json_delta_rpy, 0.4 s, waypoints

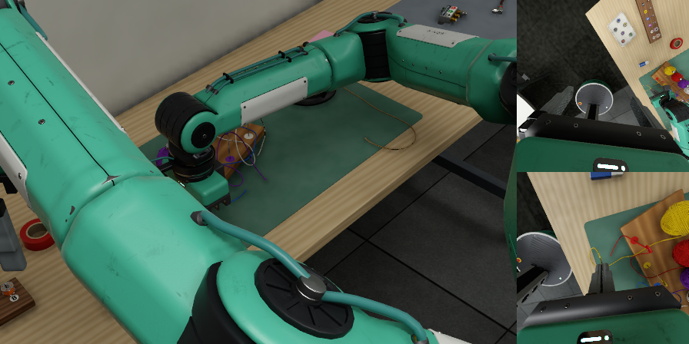R 543 -364 885, -1 1 -100, 65 -76 -1, 1. L 649 -17 1258, 0 0 -100, 0 -100 0, 110. Camera 395 514 1763, 4 -75 -66, -100 -1 -5

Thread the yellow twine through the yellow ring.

{"right": {"position": {"x": 10.4, "y": -29.9, "z": 20.0}, "rotation": {"roll": -0.6, "pitch": 0.1, "yaw": -36.4}, "grip": 0.03}, "left": {"position": {"x": 0.5, "y": -0.2, "z": 0.8}, "rotation": {"roll": -0.1, "pitch": -0.1, "yaw": 0.0}}}
